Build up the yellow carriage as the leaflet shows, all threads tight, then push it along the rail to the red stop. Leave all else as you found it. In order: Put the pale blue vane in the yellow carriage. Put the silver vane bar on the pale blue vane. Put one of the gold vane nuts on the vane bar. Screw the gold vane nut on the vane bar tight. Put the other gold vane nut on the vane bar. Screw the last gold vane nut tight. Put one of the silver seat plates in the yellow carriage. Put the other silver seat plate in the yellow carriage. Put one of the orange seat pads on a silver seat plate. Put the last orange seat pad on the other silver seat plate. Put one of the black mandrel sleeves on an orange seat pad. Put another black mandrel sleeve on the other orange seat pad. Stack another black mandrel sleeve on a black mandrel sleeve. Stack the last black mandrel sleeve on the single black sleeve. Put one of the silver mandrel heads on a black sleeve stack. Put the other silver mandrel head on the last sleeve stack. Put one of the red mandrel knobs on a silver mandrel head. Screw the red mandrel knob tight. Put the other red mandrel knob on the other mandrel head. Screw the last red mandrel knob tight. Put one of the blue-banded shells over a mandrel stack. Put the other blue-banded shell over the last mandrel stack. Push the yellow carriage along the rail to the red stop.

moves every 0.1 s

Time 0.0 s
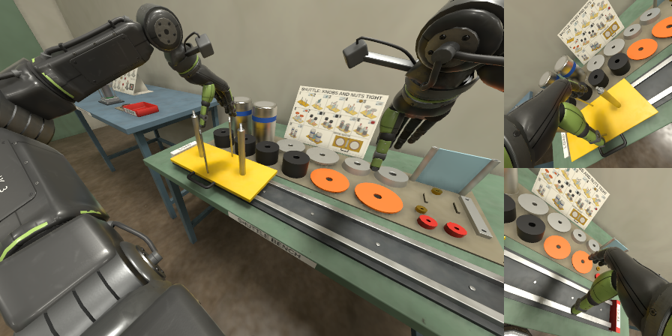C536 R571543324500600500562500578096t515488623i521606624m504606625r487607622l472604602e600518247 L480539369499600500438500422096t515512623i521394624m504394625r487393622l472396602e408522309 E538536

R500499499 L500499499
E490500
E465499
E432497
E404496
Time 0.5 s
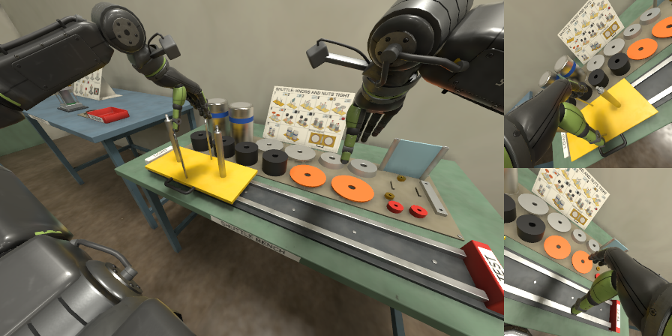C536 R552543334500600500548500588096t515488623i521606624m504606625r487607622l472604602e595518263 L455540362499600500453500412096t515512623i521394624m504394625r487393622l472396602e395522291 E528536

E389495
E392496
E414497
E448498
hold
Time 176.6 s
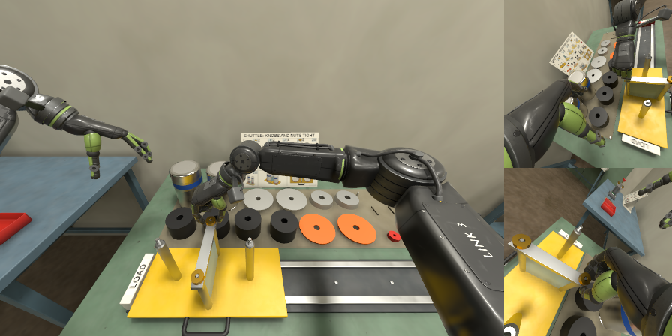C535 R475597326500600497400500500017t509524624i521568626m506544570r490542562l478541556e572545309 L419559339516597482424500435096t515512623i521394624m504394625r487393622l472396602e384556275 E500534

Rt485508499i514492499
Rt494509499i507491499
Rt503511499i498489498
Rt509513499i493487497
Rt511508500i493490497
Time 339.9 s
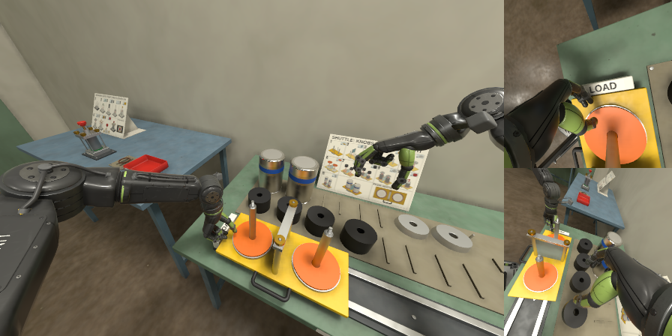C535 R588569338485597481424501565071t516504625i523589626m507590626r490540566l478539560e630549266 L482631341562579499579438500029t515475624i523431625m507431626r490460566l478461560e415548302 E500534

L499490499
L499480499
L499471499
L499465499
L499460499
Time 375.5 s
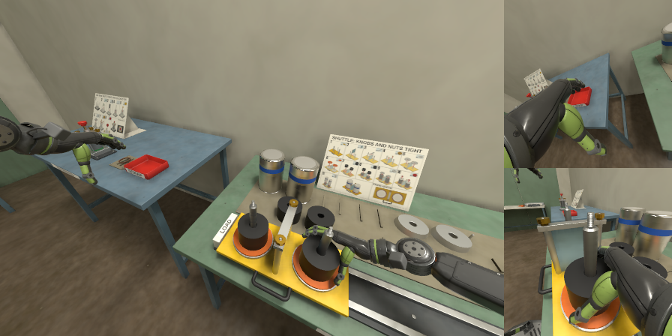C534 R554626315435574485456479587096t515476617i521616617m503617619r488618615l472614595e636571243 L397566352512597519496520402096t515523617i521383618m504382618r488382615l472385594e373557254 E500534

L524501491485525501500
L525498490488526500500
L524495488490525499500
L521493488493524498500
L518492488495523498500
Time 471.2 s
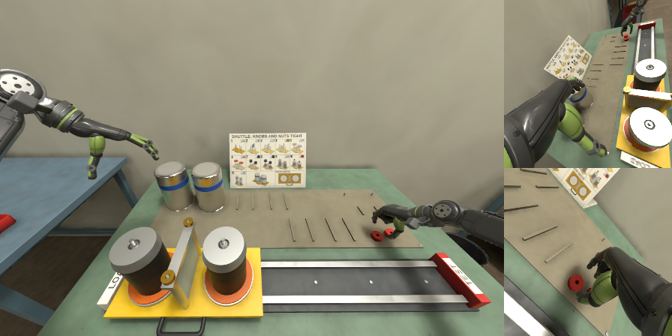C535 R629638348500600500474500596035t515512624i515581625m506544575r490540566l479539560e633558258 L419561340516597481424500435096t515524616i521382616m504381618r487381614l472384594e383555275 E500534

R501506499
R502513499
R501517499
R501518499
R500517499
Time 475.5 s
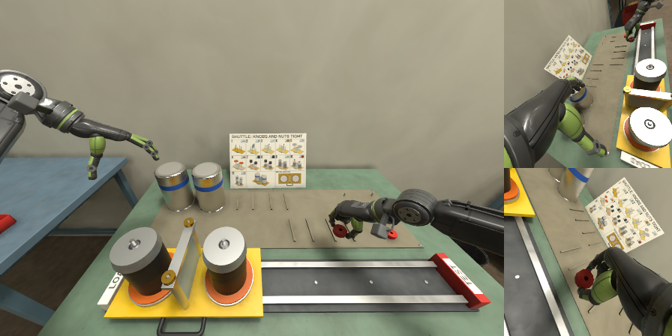C535 R574618333500600501440500580022t515521624i515572625m507545563r490543556l478542551e635552255 L419561340516597481424500435096t515524616i521382616m504381618r487381614l472384594e383556275 E500534

R452479486499491501500e494490517
R452478486500490501500e491489521
R453479485500491500500e489488523
R452478486500491500500
R452479486499491500500
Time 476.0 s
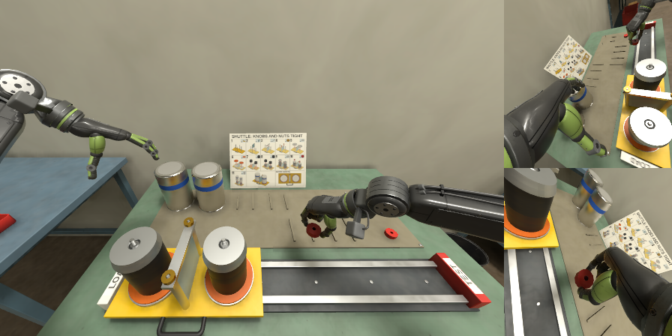C535 R548606325501600500427500569022t515521624i515572625m507545563r490543556l478542551e629545267 L419561340516597481424500435096t515524616i521382616m504381618r487381614l472384594e384556276 E500534

R452479486500491501500
R452479485500490501500e478482529
R452479485500490501500e473481530
R452478485500491500500e472481529
R453479485500491500500e468481528
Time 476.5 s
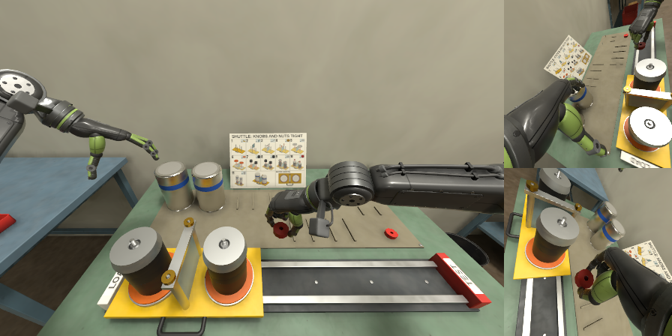C535 R521595318500600500416500554022t515521624i515572625m507545563r490543556l478542551e616536283 L419561340516597481424500435096t515524616i521382616m504381618r487381614l472384594e384556275 E500534

R453478486500491501500e466480525
R453479486500491501500
R454479485500491500500
R455479485500491500500
R459481487500492501500
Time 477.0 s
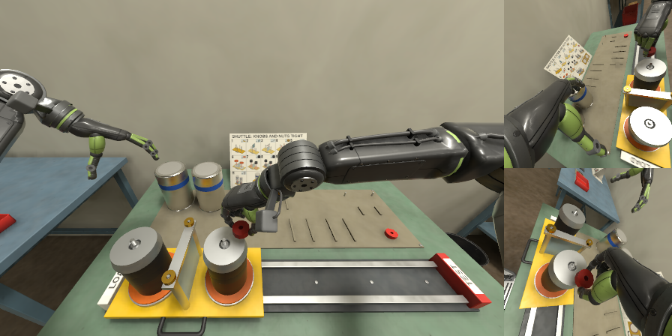C535 R496584311501600500408501539022t515521624i515572625m507545563r490543556l478542551e596526295 L420561340516597481424500435096t515524616i521382616m504381618r487381614l472384594e384556275 E500534

R466485489500493501500e469490511
R478494492500495501500e479494507
R490501495
R497503498
hold
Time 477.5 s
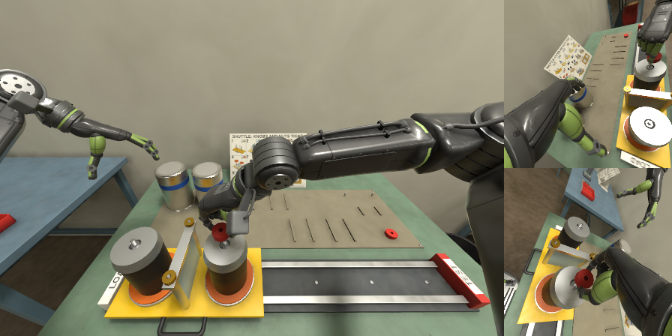C535 R487583308500600500406500534022t515521624i515572625m507545563r490543556l478542551e586523299 L420561340516597481424500435096t515524616i521382616m504381618r487381614l472384594e384556275 E500534

hold
hold
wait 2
R502499499
R503500499
hold
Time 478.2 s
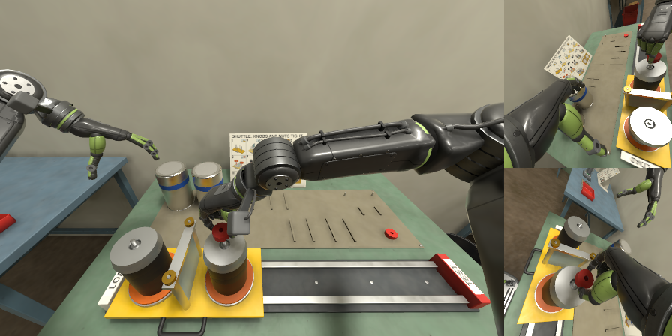C535 R487583308500600500406500534022t515521624i515572625m507545563r490543556l478542551e586524299 L420561340516597481424500435096t515524616i521382616m504381618r487381614l472384594e384556275 E500534

hold
hold
R503506499499499500500
R504512500
R504510501t500514497
hold
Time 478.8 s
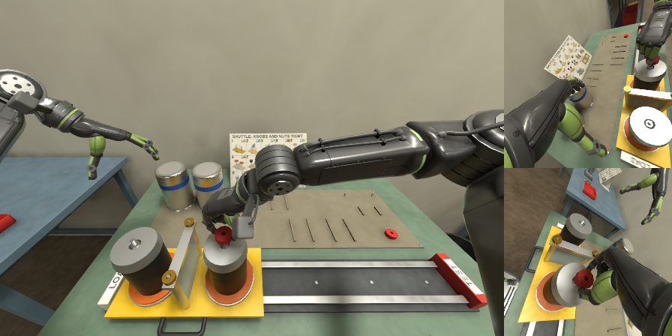C535 R488587309500600499406500533022t515521624i515572625m507545563r490543556l478542551e587526300 L420561340516597481424500435096t515524616i521382616m504381618r487381614l472384594e384556275 E500534

R501500499
hold
hold
hold
R501500499
R500502499
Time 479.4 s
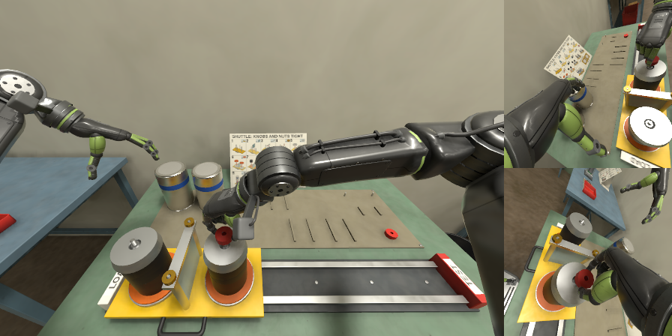C535 R488587309500600499406500533022t514521624i515572625m507545563r490543556l478542551e587526300 L420561340516597481424500435096t515524616i521382616m504381618r487381614l472384594e384556275 E500534

R500504498
R500504498500500501500
R500505498
R501505499
R501505499
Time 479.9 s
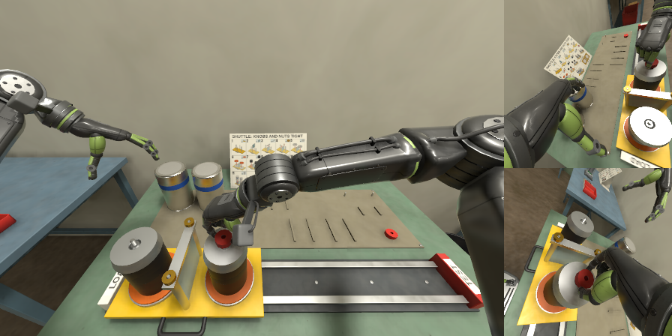C535 R488590308499600499406499533022t514521624i515572625m507545563r490543556l478542551e586528301 L420561340516597481424500435096t515524616i521382616m504381618r487381614l472384594e384556275 E500534

R501504499
R501504499
R501503498
hold
R501499499
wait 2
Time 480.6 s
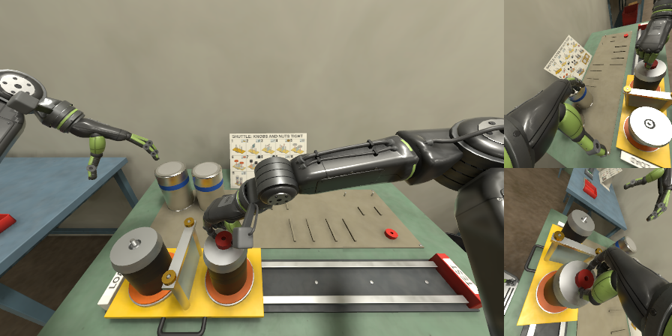C535 R488592308499600499406499533023t514521624i515572625m507545563r490543556l478542551e586529301 L420561340516597481424500435096t515524616i521382616m504381618r487381614l472384594e384556275 E500534

hold
Rt502514497
hold
Rt501508499i501493499m500500501r500500501l500500501
Rt500496500i500504500m500500502r500499502
Rt498495500i502505500m500500503r500499503l500499502
Rt491497500i508503500m500500503l501499502
Rt484502500i515497500r500500502l501499502
Rt481508500i517492500m500500502
Rt487510500i513491500r500500502l500500501
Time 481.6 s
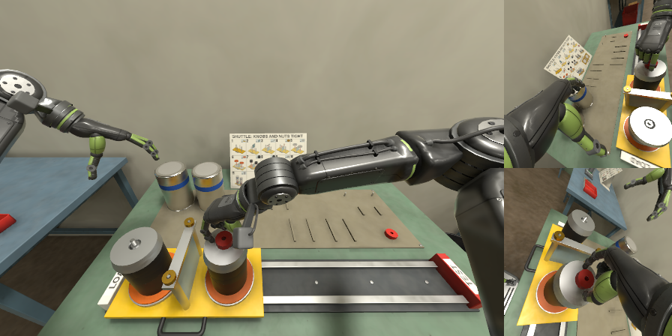C535 R488592308499600499406499533025t499519624i529573625m507545567r490542559l478541553e586529301 L420561340516597481424500435096t515524616i521382616m504381618r487381614l472384594e384556275 E500534

Rt497512500i503490499m500500502l500500501
Rt508515500i495486498
Rt512516499i491484496
Rt513510500i492488497
Rt513509499r500500501l501500501
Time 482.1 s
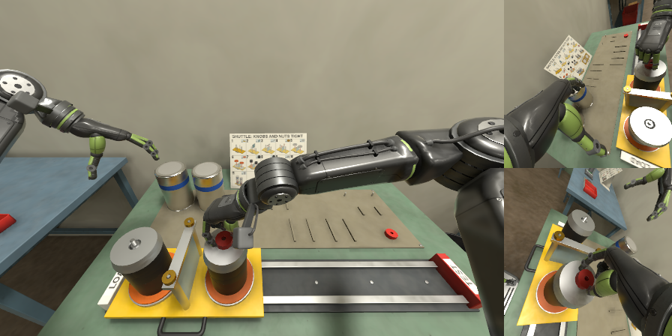C535 R488592308499600499406499533011t496529624i533565625m507545569r490542561l478541554e586529301 L420561340516597481424500435096t515524616i521382616m504381618r487381614l472384594e384556275 E500534

Rt514509499i491489496m500500501
Rt515510498i491489496
Rt515511497i490489495
Rt516513496i491488495
Rt515514496i492486496
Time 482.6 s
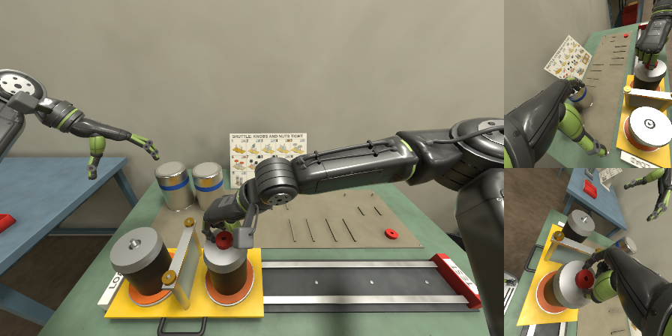C535 R488592308499600499406499533020t506523624i523570625m507545570r490542562l479541555e586529301 L420561340516597481424500435096t515524616i521382616m504381618r487381614l472384594e384556275 E500534

Rt513516496i493485496
Rt511517496
Rt505499500i497501500
Rt502496499i499504500
Rt501495499i500505500
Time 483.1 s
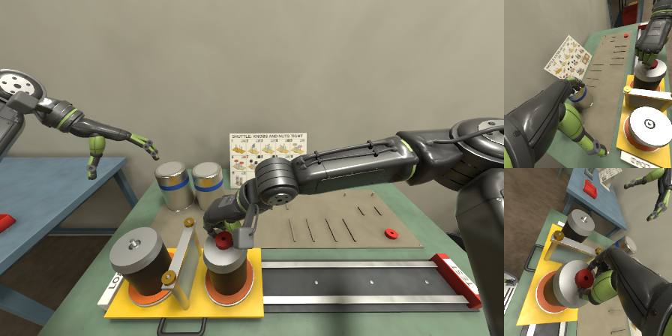C535 R488592308499600499406499533025t515519624i514574625m507545570r490542562l479541555e586529301 L420561340516597481424500435096t515524616i521382616m504381618r487381614l472384594e384556275 E500534

Rt495497500i505503500
Rt486501500i513499500
Rt480507500i519494500
Rt482510500i517491500
Rt492511500i508490499
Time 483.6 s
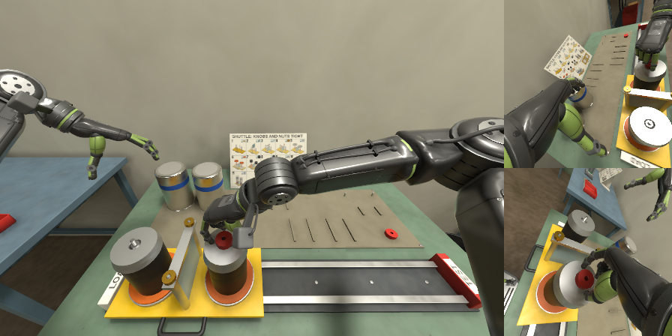C535 R488592308499600499406499533022t497521624i532572625m507545570r490542562l479541555e586529301 L420561340516597481424500435096t515524616i521382616m504381618r487381614l472384594e384556275 E500534

Rt503514500i498487498
Rt511516499i492484496
Rt513511500i491487497
Rt513509500
Rt513509499i491488496
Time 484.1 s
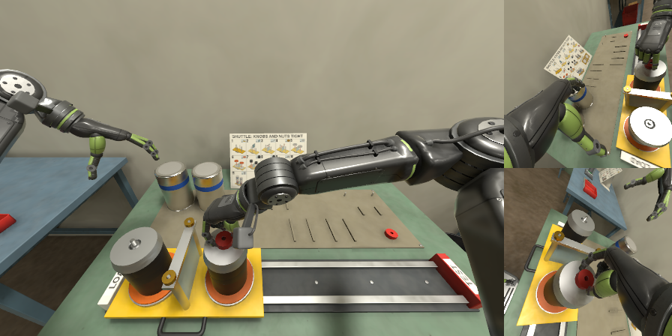C535 R488592308499600499406499533012t498528624i532566625m507545570r490542562l479541555e586529301 L420561340516597481424500435096t515524616i521382616m504381618r487381614l472384594e384556275 E500534

Rt514510498i491488496
Rt515511497i491488495
Rt516512497i491488496
Rt515513496i491487495
Rt514515496i492486496
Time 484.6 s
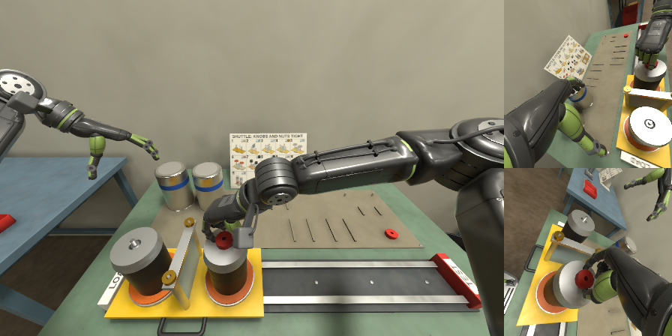C535 R488592308499600499406499533021t508522624i522571625m507545570r490542562l479541555e586529301 L420561340516597481424500435096t515524616i521382616m504381618r487381614l472384594e384556275 E500534

Rt512516496
Rt505500500i496500500
Rt503497499i498503500
Rt502495499i499505500
Rt498497500i502503500
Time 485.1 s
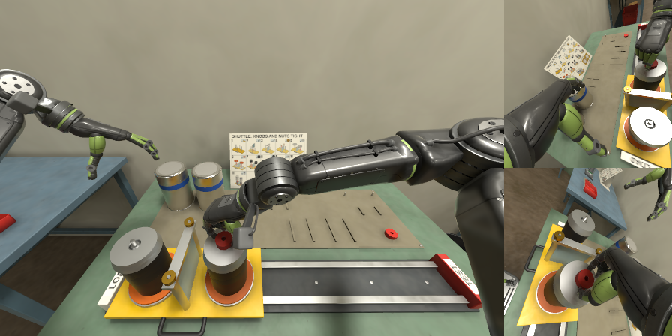C535 R488592308499600499406499533026t516518624i514575625m507545570r490542562l479541555e586529301 L420561340516597481424500435096t515524616i521382616m504381618r487381614l472384594e384556275 E500534

Rt489499500i509501500
Rt482504500i517495500
Rt480509500i519492500
Rt487510500i512490500
Rt499513500i502489499
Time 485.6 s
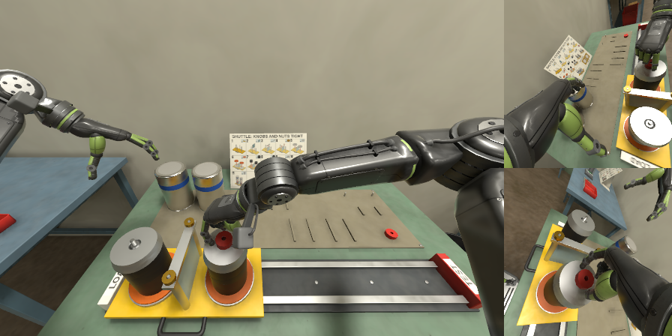C535 R488592308499600499406499533019t494523624i534569625m507545570r490542562l479541555e586529301 L420561340516597481424500435096t515524616i521382616m504381618r487381614l472384594e384556275 E500534

Rt508516499i493485497
Rt512516499i491485496
Rt513509500i492488496
Rt513509500i492488496
Rt514509499i491489496
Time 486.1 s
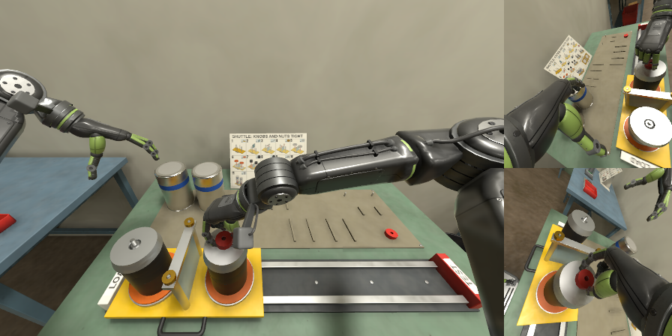C535 R488592309499600499406499533013t498528624i532566625m507545570r490542562l479541555e586529301 L420561340516597481424500435096t515524616i521382616m504381618r487381614l472384594e384556275 E500534

Rt515510498i491489496
R501499499500501500500t515511497i490488496
Rt516513496i491487495
Rt515514496i492486496
Rt513516496i494485496
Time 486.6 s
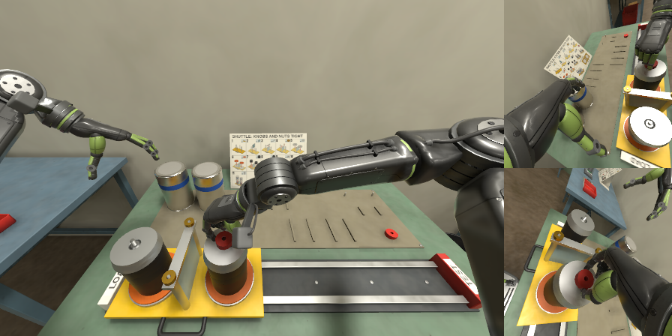C535 R488592309499600499406499534022t510521624i519571625m507545570r490542562l479541555e586529301 L420561340516597481424500435096t515524616i521382616m504381618r487381614l472384594e384556275 E500534

hold
Rt503499500i497502500
Rt501496499i499505500
Rt499496500
R501499498t493498500i506503500
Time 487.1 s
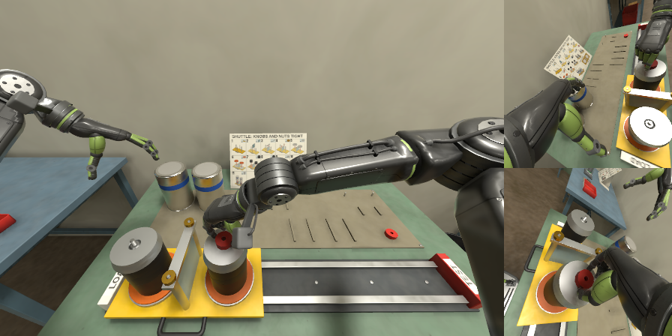C535 R488592308499600499406499534027t516518624i514575625m507545570r490542562l479541555e586529301 L420561340516597481424500435096t515524616i521382616m504381618r487381614l472384594e384556275 E500534

Rt485502500i515498500
Rt480507500i520493500
Rt484510500i516491500
Rt494511500i506490499
Rt505515499i496487497
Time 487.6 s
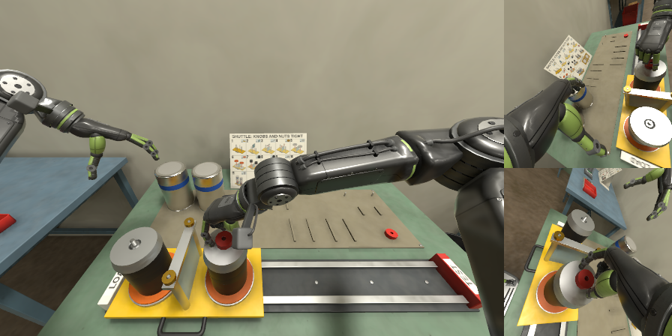C535 R488592308499600499406499534016t494525625i535568625m507545570r490542562l479541555e586529301 L420561340516597481424500435096t515524616i521382616m504381618r487381614l472384594e384556275 E500534

Rt511516499i491484496
Rt513510500i492487497
Rt513509500i492488497
Rt514509499i492489496
Rt514510498i491489496
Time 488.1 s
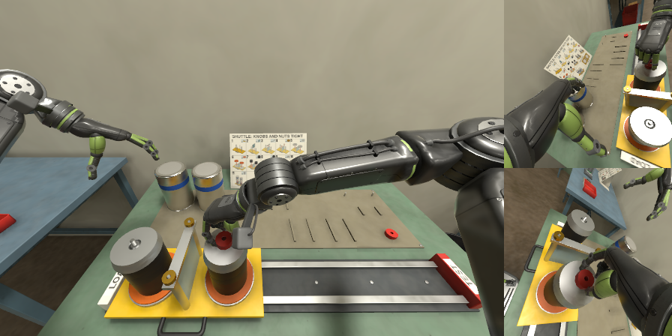C535 R488592308499600499406499534014t499527625i531566625m507545570r490542562l479541555e586529301 L420561340516597481424500435096t515524616i521382616m504381618r487381614l472384594e384556275 E500534

Rt515511497i490489495
Rt515512497i490488496
Rt515514496i491487496
Rt514516496i493486496
hold
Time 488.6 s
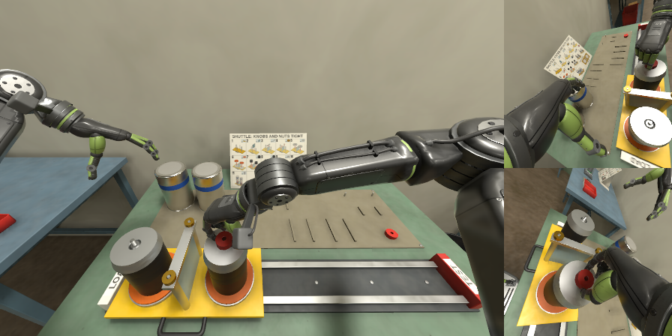C535 R488592308499600499406499534022t511521625i517571625m507545570r490542562l479541555e586529301 L420561340516597481424500435096t515524616i521382616m504381618r487381614l472384594e384556275 E500534

Rt505500499i497501500
Rt502497499i498504500
Rt501496499i499505500
Rt497497500i503503500
Rt488500500i511500500
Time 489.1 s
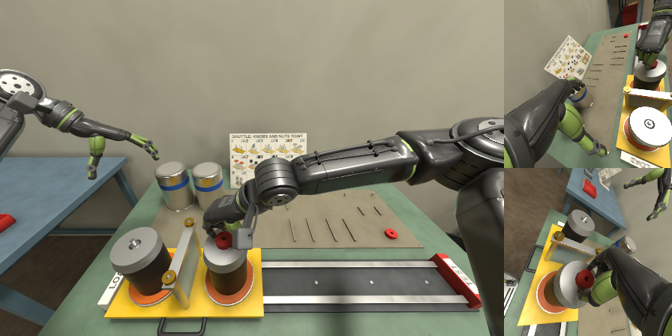C535 R488592308499600499406499534028t515517624i514576625m507545570r490542562l479541555e586529301 L420561340516597481424500435096t515524616i521382616m504381618r487381614l472384594e384556275 E500534

Rt481505500i518494500
Rt480509500i518491500
Rt489510500i510490499
Rt501513500i500488498
Rt510516500i493485497
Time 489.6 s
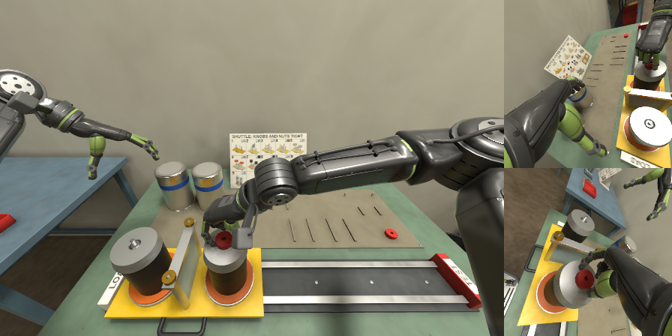C535 R488592308499600499406499534013t494527624i534566625m507545570r490542562l479541555e586529301 L420561340516597481424500435096t515524616i521382616m504381618r487381614l472384594e384556275 E500534

Rt512515499i492485496
Rt513510500i492488497
Rt514509499i492489496
Rt515509499i491489496
Rt515510498i490489496
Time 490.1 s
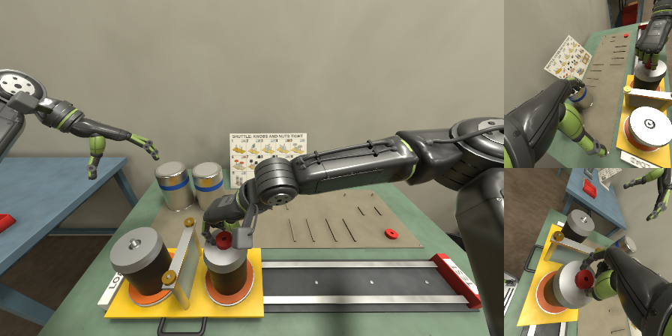C535 R488592308499600499406499534016t500525624i530567625m507545570r490542562l479541555e586529301 L420561340516597481424500435096t515524616i521382616m504381618r487381614l472384594e384556275 E500534

Rt516512497i490488496
Rt515513496i490487496
Rt514515496i492486496
Rt512516496i494485496
Rt510517496
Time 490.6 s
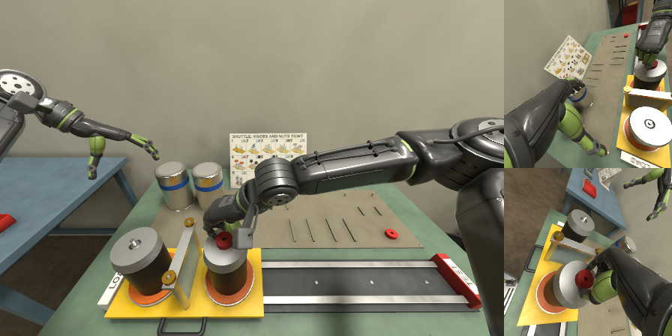C535 R488592308499600499406499534022t514521625i515572625m507545570r490542562l479541555e586529301 L420561340516597481424500435096t515524616i521382616m504381618r487381614l472384594e384556275 E500534

Rt503498499i498503500
Rt501496499i499505500
Rt498496500i501505500
Rt491498500i508502500
Rt483503500i516497500
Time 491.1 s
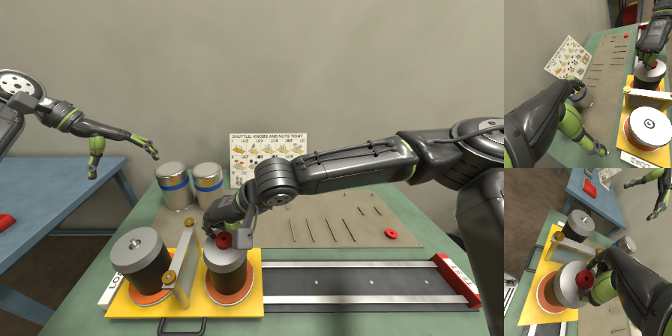C535 R488592308499600499406499534029t511517624i518576625m507545570r490542562l479541555e586529301 L420561340516597481424500435096t515524616i521382616m504381618r487381614l472384594e384556275 E500534

Rt479508500i519492500
Rt485510500i514490500
Rt497512500i504489499
Rt508515499i495486497
Rt512516499i491485496
